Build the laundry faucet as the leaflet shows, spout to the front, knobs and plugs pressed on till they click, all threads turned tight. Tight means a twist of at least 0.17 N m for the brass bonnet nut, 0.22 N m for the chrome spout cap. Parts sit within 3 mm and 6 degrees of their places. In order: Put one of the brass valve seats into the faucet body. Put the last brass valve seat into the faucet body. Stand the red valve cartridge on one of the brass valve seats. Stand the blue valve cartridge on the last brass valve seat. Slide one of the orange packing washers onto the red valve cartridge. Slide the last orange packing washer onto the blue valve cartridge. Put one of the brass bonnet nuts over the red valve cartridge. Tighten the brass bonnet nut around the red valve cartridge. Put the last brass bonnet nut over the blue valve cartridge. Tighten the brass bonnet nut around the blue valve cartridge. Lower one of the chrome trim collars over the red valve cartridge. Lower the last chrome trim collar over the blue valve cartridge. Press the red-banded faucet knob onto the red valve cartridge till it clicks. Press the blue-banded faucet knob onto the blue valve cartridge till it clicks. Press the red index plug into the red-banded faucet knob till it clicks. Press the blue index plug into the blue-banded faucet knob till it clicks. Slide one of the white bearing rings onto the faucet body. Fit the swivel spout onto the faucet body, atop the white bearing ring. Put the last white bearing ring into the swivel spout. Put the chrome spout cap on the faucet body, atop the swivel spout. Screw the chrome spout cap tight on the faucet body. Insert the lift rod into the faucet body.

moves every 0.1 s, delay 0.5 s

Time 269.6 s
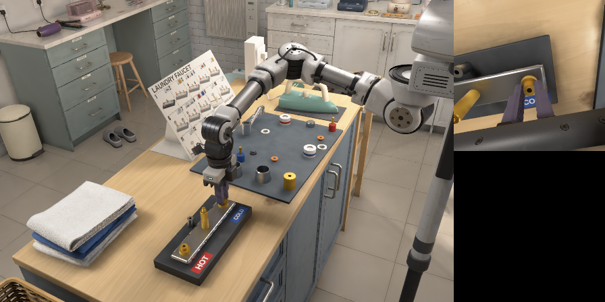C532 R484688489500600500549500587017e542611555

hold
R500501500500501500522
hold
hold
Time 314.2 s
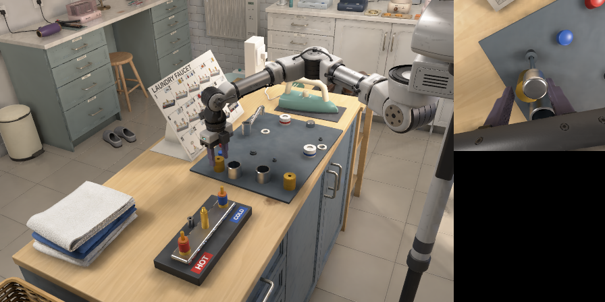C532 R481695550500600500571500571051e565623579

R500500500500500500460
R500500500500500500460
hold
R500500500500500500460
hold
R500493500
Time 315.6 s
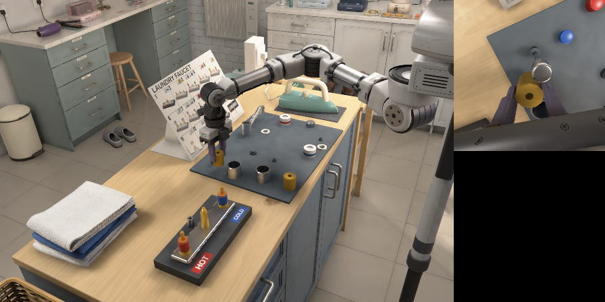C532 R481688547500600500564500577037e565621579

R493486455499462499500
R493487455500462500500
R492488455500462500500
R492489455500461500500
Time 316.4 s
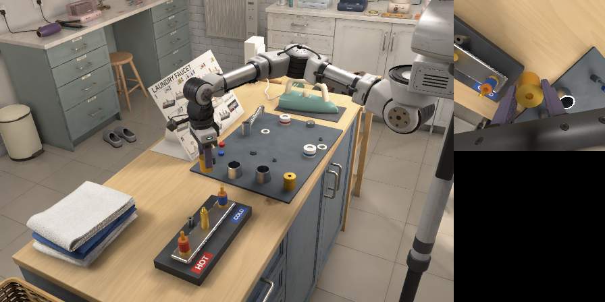C532 R472669509500600500457500590037e547614562

R492494455499461500500
R492495455499461500500
R492497455500461501500
R492499455500462501500
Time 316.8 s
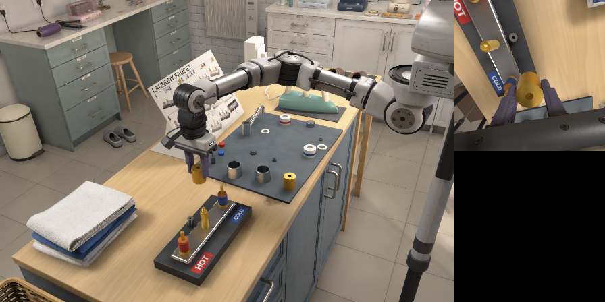C532 R468665489500600500415500552037e538614548

R493501455500462500500
R493507457500463500500
R493514460500465500500
R495519471499475500500
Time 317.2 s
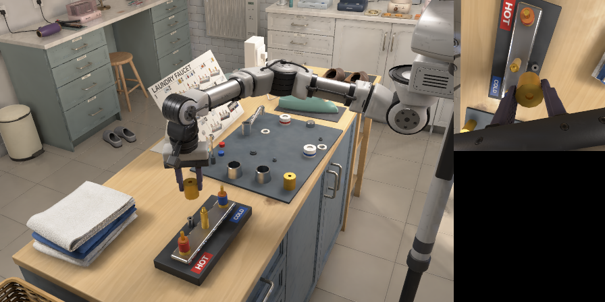C532 R464663470501600500400501495037e530615532

R498522486499488501500
R499519498
R500512501500500500500
R501506500
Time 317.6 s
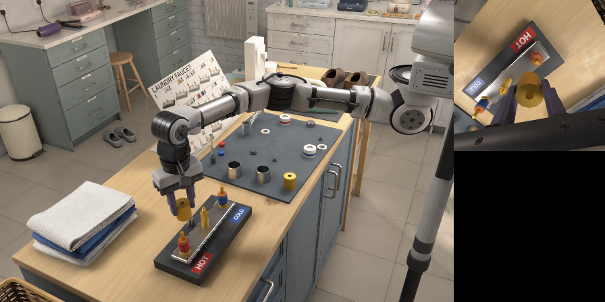C532 R460665451500600500418501443037e526617513

hold
hold
hold
hold
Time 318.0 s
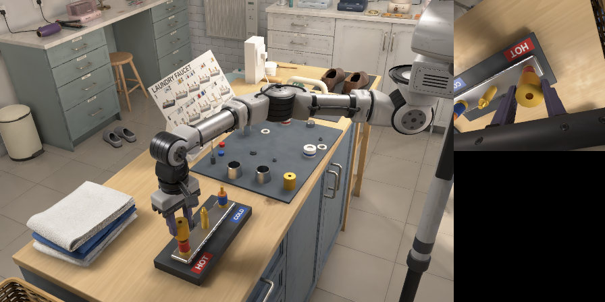C532 R458673445500600500429500430037e524621506

hold
R500501500
R500502501
R500503501
R500503500
R500503500
R500503500
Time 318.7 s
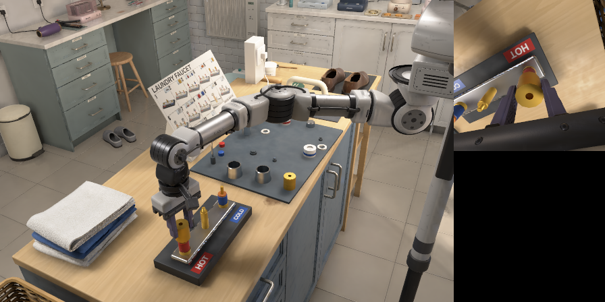C532 R459674445500600500429500430037e524622506

R500502500
R500502500
R500502500
R500502500
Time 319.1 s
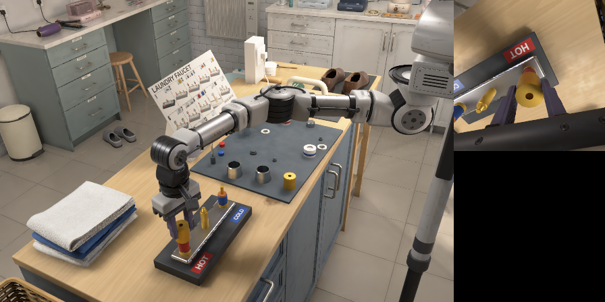C532 R458675445500600500429500430037e524623506

R500503500
R500504500
R500504500
R500504500
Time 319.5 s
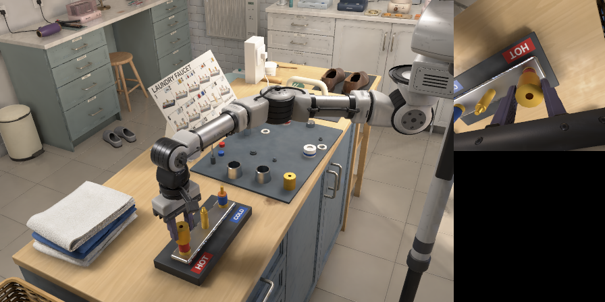C532 R458677445500600500429500430037e524623506

R500504500
R500504500
R500504500
R500504500
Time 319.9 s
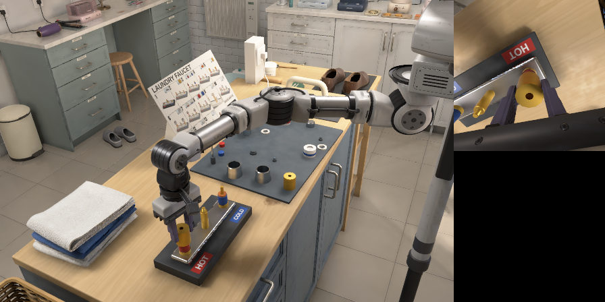C532 R458678445500600500429500430037e524624506

R500504500
R500504500
R501505500
R501505500
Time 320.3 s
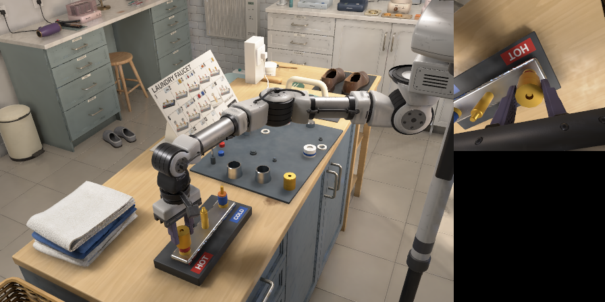C532 R458680445500600500429500430037e524625506

R500504500
R500503500
R500503499
R500503500
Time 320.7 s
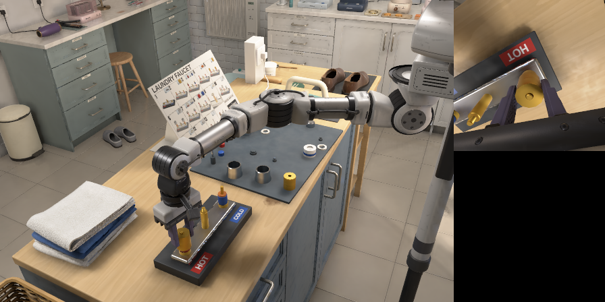C532 R458682445500600500429500430037e524626507

R500502500
R500500500
hold
hold
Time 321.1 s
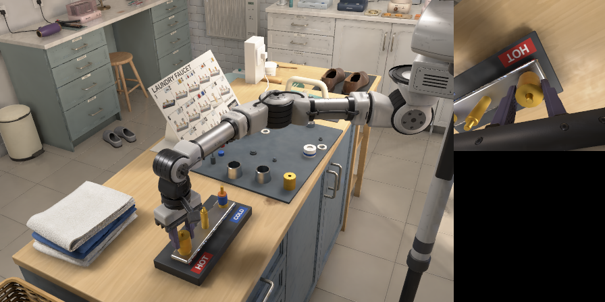C532 R459684445500600500429500430037e524627507

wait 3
R500500500500522500500
R500501500501545500500
R500501500501554500500
R500501500501554500500
R500501500501554500500
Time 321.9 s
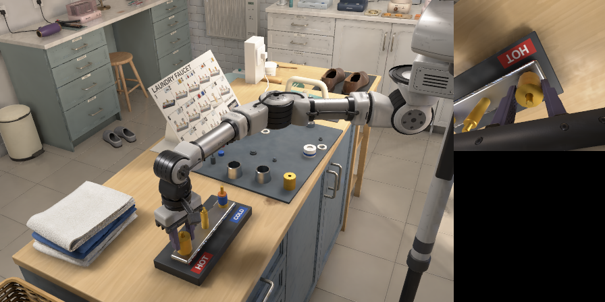C532 R459685445500600500429500430037e524627507

R500501500501555500500
R500501500501555500500
R500501500501554500500
R500501500501554500500
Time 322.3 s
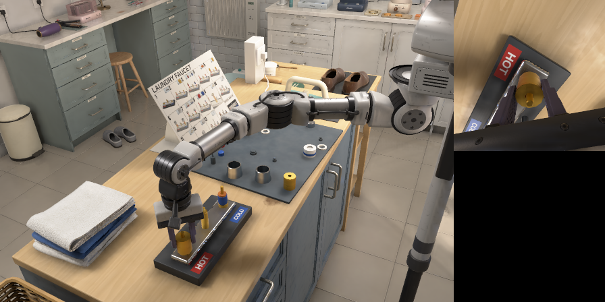C532 R458685445500600500401500486037e524627507

R500501500501555500500
R500501500501555500500
R500501500501554500500
R500501500501554500500
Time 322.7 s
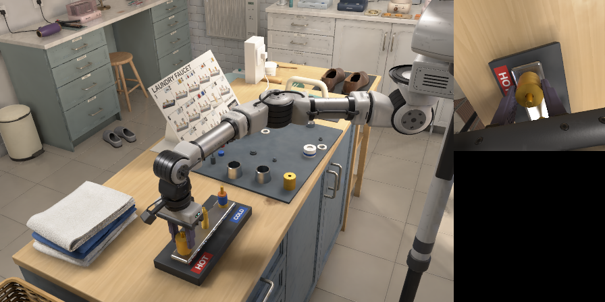C532 R458685445500600499422500563037e524626507

R500501500501555500500
R500501500502555500500
R500501500502554499500
R500501500501554499500
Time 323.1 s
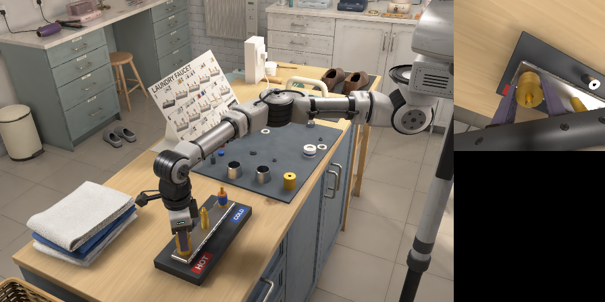C532 R458685445500600499493501600037e524626507

R500501500501555500500
R500501500501555500500
R500501500501551499500
R500501500501531499500
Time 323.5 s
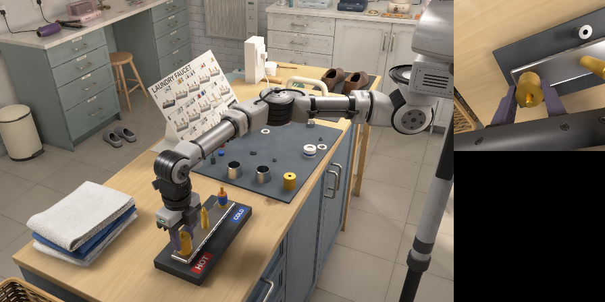C532 R458685445499600499568501573037e524625507

R500501500501511499500
hold
hold
R500500500500500500500
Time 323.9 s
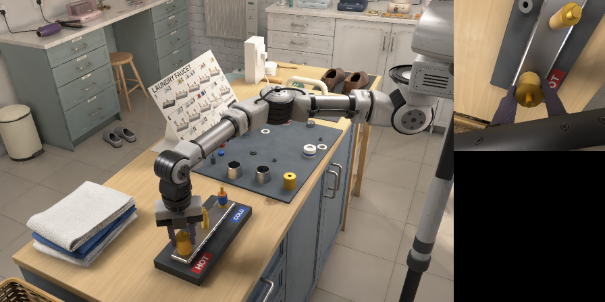C532 R458685445499600499600501500037e524624507

hold
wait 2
R500500500500500500510
hold
hold
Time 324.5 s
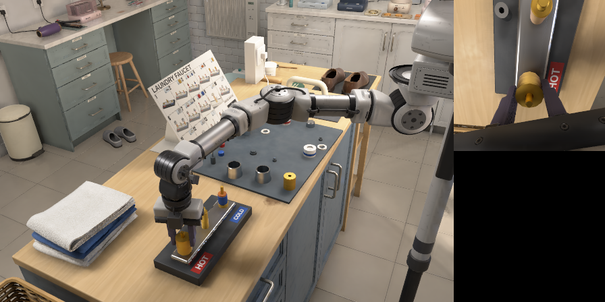C532 R458685445499600499598501481037e524623507

hold
R500500500500498500500
R500501500501481499500
R500501500501461499500
R500500500500450499500
R500500501499447500500
R500500501499446500500
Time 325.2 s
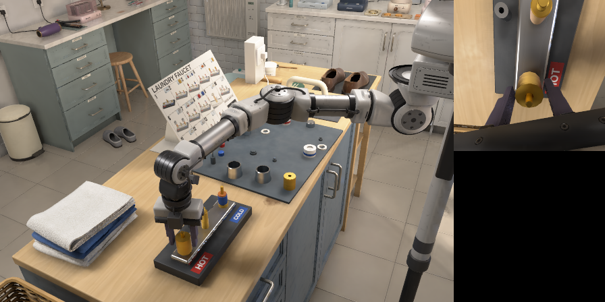C532 R458685445499600499598501481047e524623507

R500500500500446500500
R500500499500447500500
R500500499500447499500
R500500500500447499500
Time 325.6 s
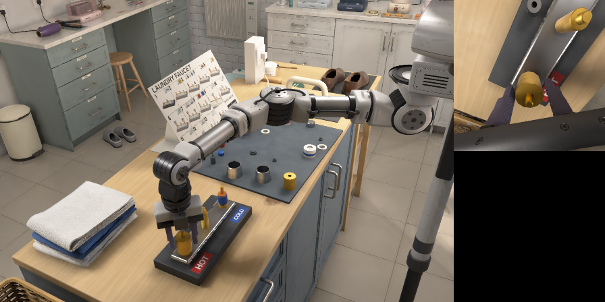C532 R458685445500600500595500530047e524624506

R500500500499447500500
R500500501499447500500
R500500500500446500500
R500500499500446500500
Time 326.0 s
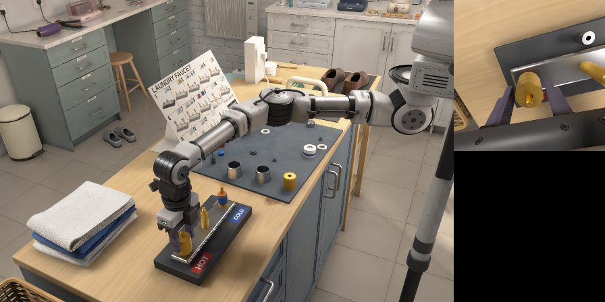C532 R458685445500600500544500590047e524625507

R500500500499447499500
R500500501499447499500
R500500500500447500500
R500500499500447500500
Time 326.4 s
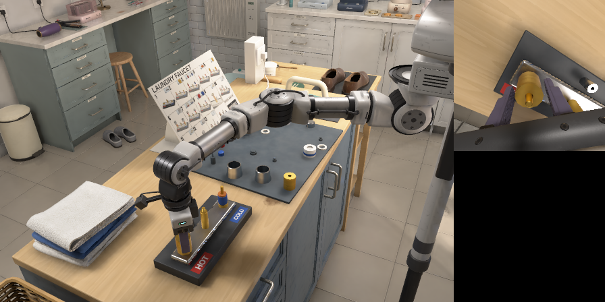C532 R459685445500600500467500594047e524625507

R500500499500446499500
R500500500500446499500
R500500501499447500500
R500500501499447500500
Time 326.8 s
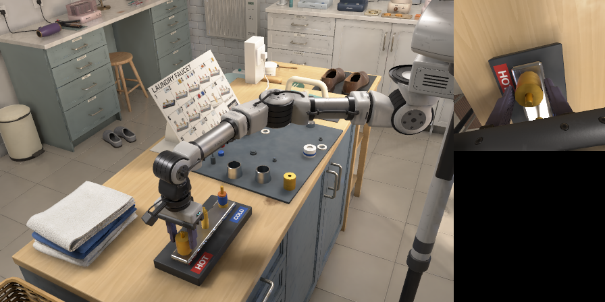C532 R459685445500600500409500541047e524626507

R500500500500447500500
R500500499500447499500
R500499500500446499500
R500499500500446500500
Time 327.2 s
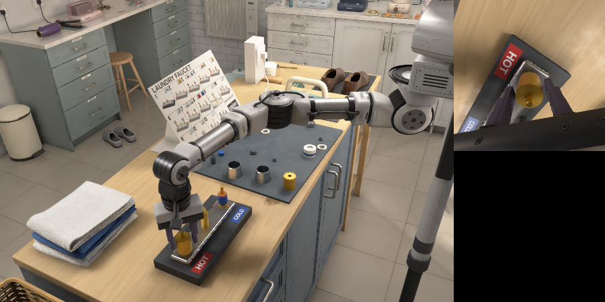C532 R459685445500600500407500462047e524627506

R500500500500448500500
R500500500500465499500
R500500500500486499500
hold
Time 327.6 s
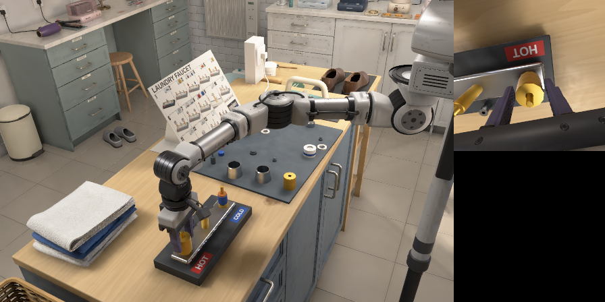C532 R458685445500600500463500407047e524627507

hold
R500500500500501501460
R500500500500500501460
R500500500500500500460
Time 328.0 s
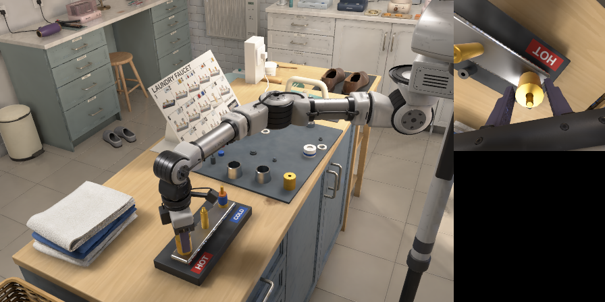C532 R459685445500600500531500405047e524627507

hold
R500500500500500500463
hold
R500500500500502500500
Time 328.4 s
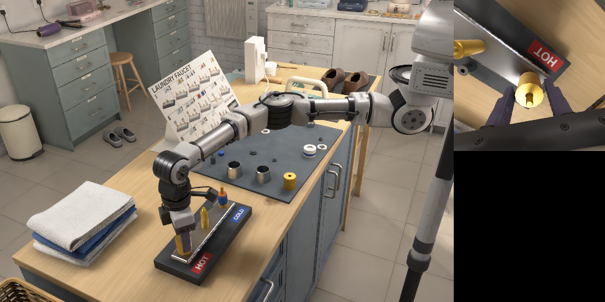C532 R459685445500600500533500406047e524627507

R500500500500518500500
R500500500500539500500
R500500500500551500500
R500500500500553500500
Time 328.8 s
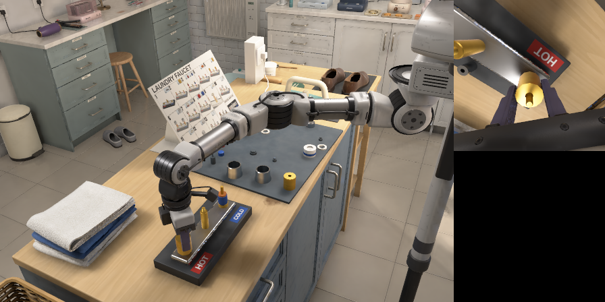C532 R459685445500600500534500406037e524627507

R500500500501554501500
R500500500501554501500
R500500501501553500500
R500500501501553500500
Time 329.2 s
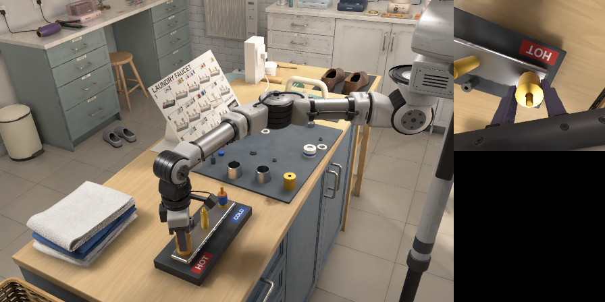C532 R459685445500600500495500400037e524627507

R500501501501554500500
R500501501501554500500
R500501501501554500500
R500501501502554500500
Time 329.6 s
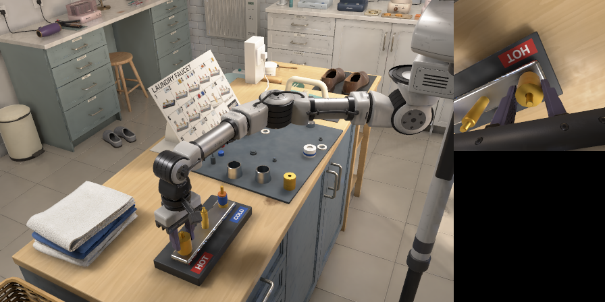C532 R459685445500600499425500434037e524627507

R500501501502553500500
R500501501501553500500e499501498
R500501501501554500500
R500501501501554500500
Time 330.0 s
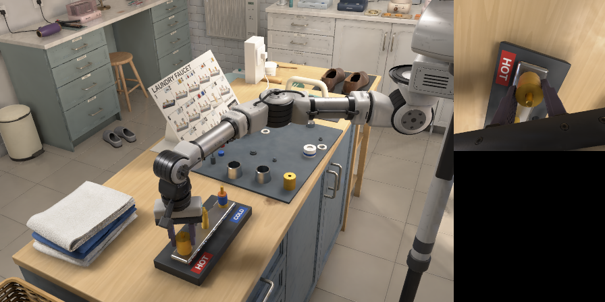C532 R458685445500600499400500509037e524626507

R500501501502554500500
R500501501502554500500
R500501501501553500500
R500501501501553500500
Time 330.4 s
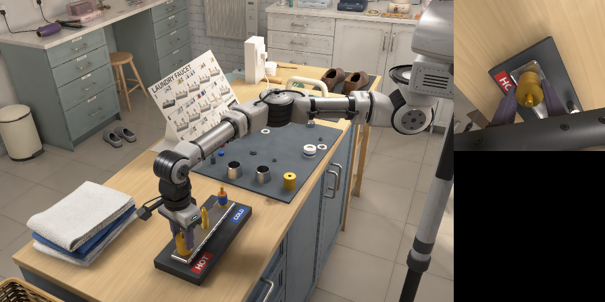C532 R458685445500600499438501578037e524626507

R500501501502554500500
R500501500502554499500
R500501500501553499500
R500501500501553499500
